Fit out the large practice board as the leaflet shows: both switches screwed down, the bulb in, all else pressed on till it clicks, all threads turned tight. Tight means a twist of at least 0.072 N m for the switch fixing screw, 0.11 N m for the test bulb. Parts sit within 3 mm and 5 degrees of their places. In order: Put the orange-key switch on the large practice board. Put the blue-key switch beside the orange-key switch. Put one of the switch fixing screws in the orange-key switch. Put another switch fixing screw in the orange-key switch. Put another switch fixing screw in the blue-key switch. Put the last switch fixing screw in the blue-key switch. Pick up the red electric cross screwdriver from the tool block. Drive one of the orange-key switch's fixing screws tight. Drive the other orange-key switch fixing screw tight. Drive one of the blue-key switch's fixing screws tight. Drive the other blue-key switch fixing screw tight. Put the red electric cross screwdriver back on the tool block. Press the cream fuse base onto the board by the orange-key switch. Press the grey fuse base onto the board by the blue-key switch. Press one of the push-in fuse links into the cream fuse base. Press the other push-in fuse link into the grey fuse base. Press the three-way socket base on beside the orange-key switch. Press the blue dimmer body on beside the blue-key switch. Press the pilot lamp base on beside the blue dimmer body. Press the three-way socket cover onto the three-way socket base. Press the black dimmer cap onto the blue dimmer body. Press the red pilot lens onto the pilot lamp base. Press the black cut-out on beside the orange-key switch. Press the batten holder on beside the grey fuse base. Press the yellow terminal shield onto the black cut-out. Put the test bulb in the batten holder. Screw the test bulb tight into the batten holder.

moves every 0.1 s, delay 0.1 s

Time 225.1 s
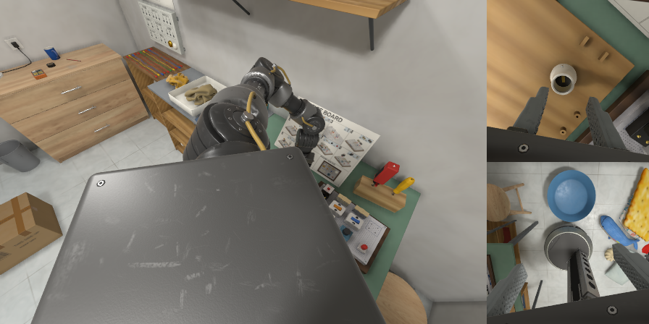C552 R583573146500600500450500413110e549503095 L563684381500600500593500463049e517575388 E580552

L499504501
hold
hold
hold
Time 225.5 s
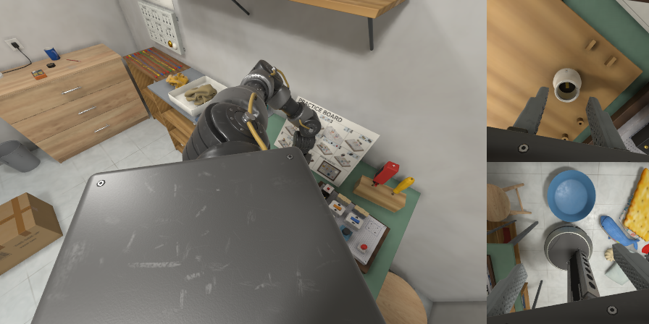C552 R583573146499600500450500413110e549503095 L562687382500600500593500464049e516576388 E580552

L500501500
L500507500500498500500
L500514500500497500500
L500519500e508509495
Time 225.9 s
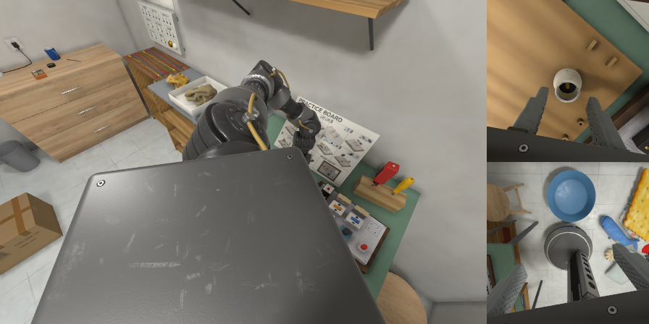C552 R583573146499600500450500413110e549503095 L562688382500600500594500465049e517576388 E580552

L500518500500498500500e508508495
L500514500
L499510500
L499505500
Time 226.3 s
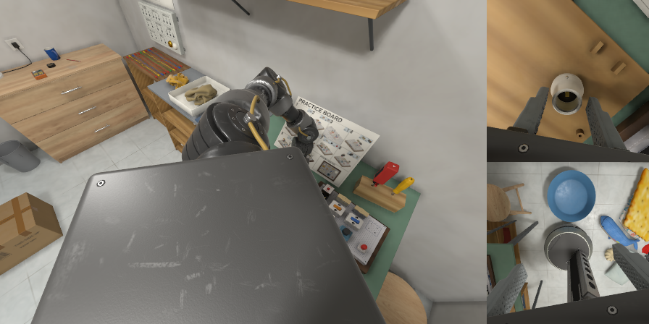C552 R583573146500600500450500413110e549503095 L562695382500600500595500468049e520580385 E580552

hold
hold
L500500500500500500460
L500500500500500500460
L500500500500500500460
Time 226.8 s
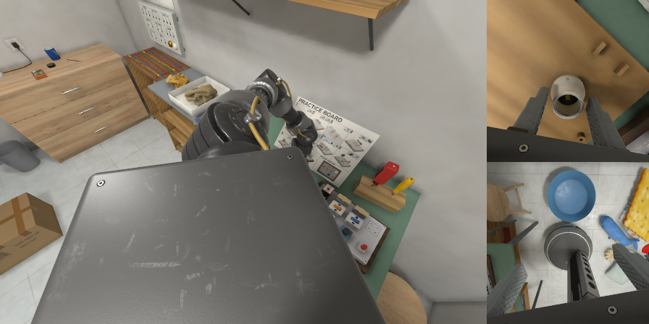C552 R583573146499600500450500413110e549503095 L562697382500600500595500468049e520581385 E580552

L500500500500500500460
L500500500500500500490
L500500500500500500490
L500500500500500500490
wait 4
L500487500
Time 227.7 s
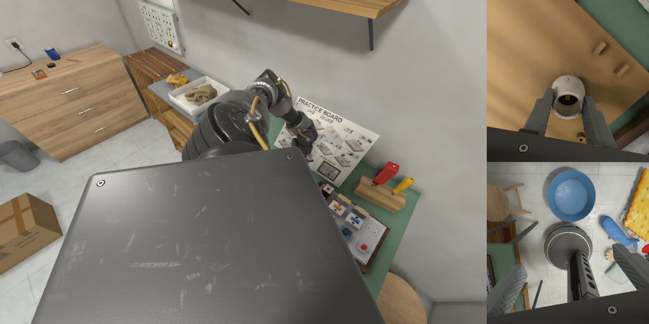C552 R583573146499600500450500413110e549503095 L562697382500600500595500468036e520581385 E580552

L502473498
L509458492500497500500
L519452483500494500500
L532459473500490500500
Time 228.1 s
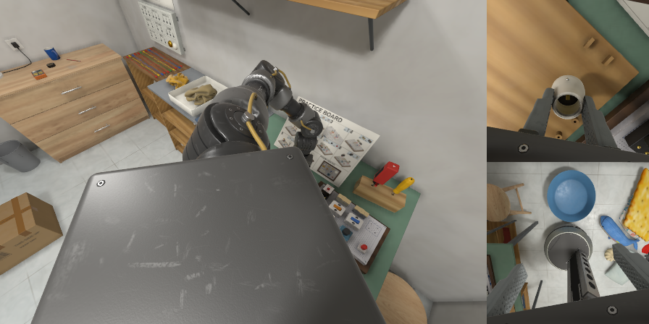C552 R583573146499600500450500413110e549503095 L564684380500600500596500471036e518576387 E580552

L542473464500487501500
L548485459500486501500
L551491458500485501500e550506478
L551493458500485500500
